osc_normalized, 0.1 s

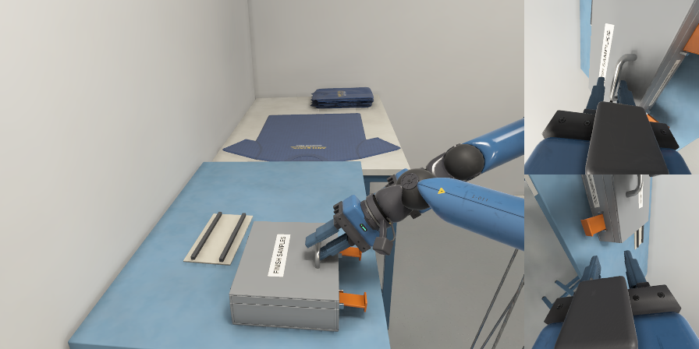R 387 -90 101, 81 9 -59, 58 7 81, 45. L 488 67 109, 81 9 -58, -58 -7 -81, 27. Base. Camera 379 746 579, 27 -87 -41, -96 -27 -7

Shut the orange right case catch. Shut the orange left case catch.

[0.000, 0.000, 0.000, 0.000, 0.000, 0.000, 0.04, -0.047, 0.003, 0.021, 0.000, 0.000, 0.000, 0.03, 0.000, 0.000, 0.000]
